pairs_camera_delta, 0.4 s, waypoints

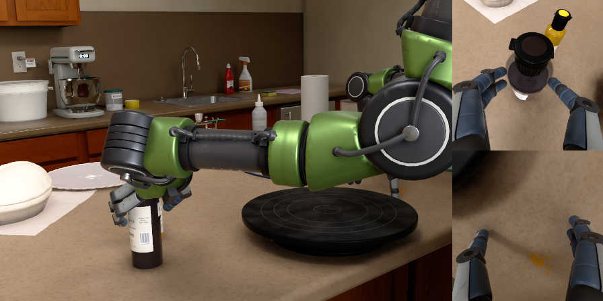R 346 87 1227, -6 97 24, -40 -24 88, 126, tips 0 -75 146, 12 74 147, -12 74 147. L -137 100 890, -35 52 78, 87 -13 47, 68, tips 0 43 146, 12 -42 147, -12 -42 147. Camera 372, -4 -98 -20

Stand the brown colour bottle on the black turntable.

R: position x=+0 y=+0 z=+0 rotation rx=+0.0 ry=+0.0 rz=+0.1 | L: position x=-1 y=+1 z=+2 rotation rx=+0.0 ry=-0.1 rz=+0.1 grip=-21 thumb thumb_x=+0 thumb_y=-11 thumb_z=-1 index index_x=+0 index_y=+11 index_z=+0 middle middle_x=+0 middle_y=+11 middle_z=+0
